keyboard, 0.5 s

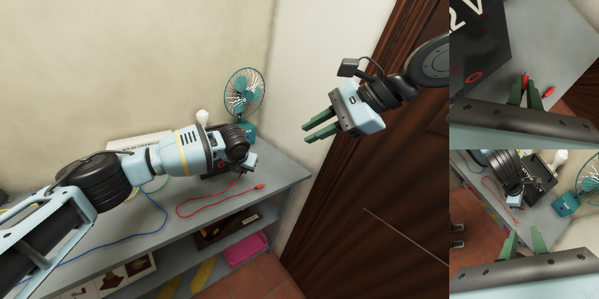R 213 170 339, -49 77 42, 8 -44 90, 28. L 71 381 444, 22 87 45, 89 1 -45, 12. Base. Camera 1293, 0 55 84, 100 0 0

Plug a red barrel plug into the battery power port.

L> a12 r2 s6 q26 x12
